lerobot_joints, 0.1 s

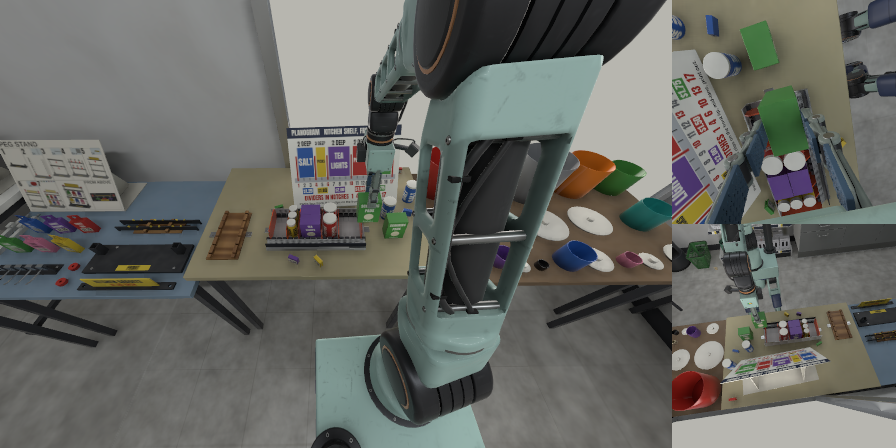R joints -12 17 -15 108 4 57 88, 469 -6 1010, -1 -1 -100, -100 5 1, 45. Torso joints 347. Base. Camera -5 130 1477, 62 -4 -78, -7 -100 0
{"j1.pos": -12.1, "j2.pos": 16.7, "j3.pos": -14.7, "j4.pos": 107.9, "j5.pos": 4.4, "j6.pos": 56.7, "j7.pos": 88.2, "grip.pos": 32, "t1.pos": 346.8, "forward.pos": 0.0, "left.pos": 0.0, "turn_left.pos": 0.0}

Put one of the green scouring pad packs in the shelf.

{"j1.pos": -14.6, "j2.pos": 23.5, "j3.pos": -13.2, "j4.pos": 101.4, "j5.pos": 5.7, "j6.pos": 55.9, "j7.pos": 92.4, "grip.pos": 29, "t1.pos": 346.8, "forward.pos": 0.0, "left.pos": 0.0, "turn_left.pos": 0.0}
